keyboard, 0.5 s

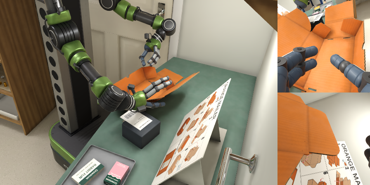R 118 722 902, 91 -5 41, 5 -98 -21, 126, tips 0 -75 146, 12 74 147, -12 74 147. L 60 779 1213, -24 35 -91, -81 45 39, 20, tips 0 19 145, 12 -18 146, -12 -18 147. Base. Camera 908, 1 62 78, 100 -2 0

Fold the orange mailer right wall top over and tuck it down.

L> d20 f9 w3 k12 q2 j4 x1
